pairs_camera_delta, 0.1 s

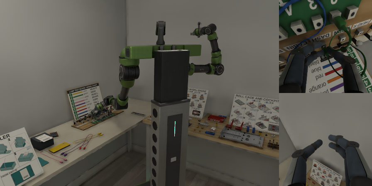R 518 -540 1918, 7 -13 99, 100 -7 -7, 15, tips 0 -16 145, 12 16 147, -12 15 147. L -457 225 2076, -57 76 30, -64 -20 -74, 6, tips 0 10 145, 12 -17 146, -12 -9 144. Base. Camera 804, -1 -97 -26

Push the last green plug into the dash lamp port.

R: position x=-1 y=+0 z=+0 | L: position x=+0 y=+7 z=+3 rotation rx=-0.4 ry=+0.0 rz=-0.4 grip=-6 thumb thumb_x=+0 thumb_y=-12 thumb_z=-5 index index_x=+0 index_y=+0 index_z=+0 middle middle_x=+0 middle_y=+19 middle_z=-10 | base forward=+0 left=+0 turn_left=+0.0
